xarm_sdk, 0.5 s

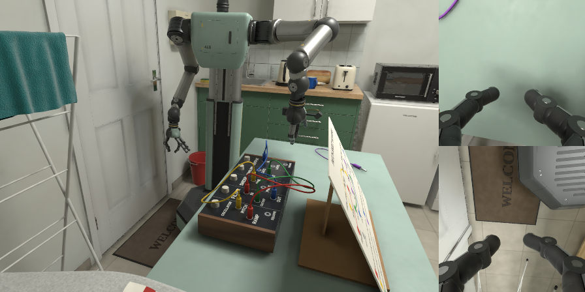R 88 -275 630, 12 -5 -99, 1 100 -5, 25, tips 0 -22 145, 23 102 129, 0 20 147, -23 102 129. L 480 429 911, -23 5 -97, 93 -27 -23, 27, tips 0 23 145, 23 -101 131, 0 -22 147, -23 -102 129. Base. Camera 1573 343 1281, -91 -19 -36, -21 98 1
right.set_servo_cartesian([87.5, -275.1, 629.8, -177.2, 7.0, 179.7])
right.set_gripper_position(167)
right.move_thumb(0.0, -22.3, 145.1)
right.move_index(23.0, 102.3, 129.4)
right.move_middle(0.0, 20.2, 146.7)
right.move_ring(-23.0, 102.3, 129.3)
left.set_servo_cartesian([480.5, 429.2, 910.6, -166.6, 1.1, 73.9])
left.set_gripper_position(183)
left.move_thumb(0.0, 23.2, 144.6)
left.move_index(23.0, -100.7, 131.0)
left.move_middle(0.0, -21.6, 146.9)
left.move_ring(-23.0, -102.3, 129.3)
base.move(0.0, 0.0, 0.0)

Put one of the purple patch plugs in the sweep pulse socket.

right.set_servo_cartesian([86.8, -275.2, 629.8, -177.2, 7.1, 179.8])
right.set_gripper_position(170)
right.move_thumb(0.0, -22.2, 145.2)
right.move_middle(0.0, 20.9, 147.0)
right.move_ring(-23.0, 102.3, 129.4)
left.set_servo_cartesian([475.6, 524.1, 906.9, -174.2, -18.8, 50.5])
left.set_gripper_position(172)
left.move_thumb(0.0, 22.9, 144.6)
left.move_index(23.0, -102.8, 128.9)
left.move_middle(0.0, -21.2, 146.8)
left.move_ring(-23.0, -103.0, 128.7)
base.move(0.0, -0.1, 0.0)
